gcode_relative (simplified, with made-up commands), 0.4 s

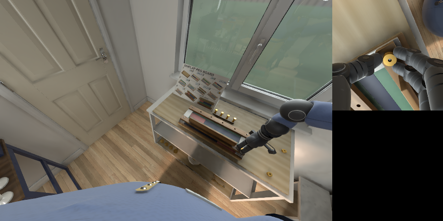R 497 -400 831, 0 1 -100, -54 84 0, 17, tips 0 -21 176, 15 19 179, -15 20 179. Base. Camera 130 10 1514, 63 15 -76, 23 -97 -1

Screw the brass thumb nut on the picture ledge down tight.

G91 G1 X1.0 Y2.3 Z0.6 A-0.1 B0.0 C40.2 S25.5
M100 (thumb) 0.0 -2.5 0.1
M100 (index) 0.0 3.8 -0.1
M100 (middle) 0.0 4.1 0.2
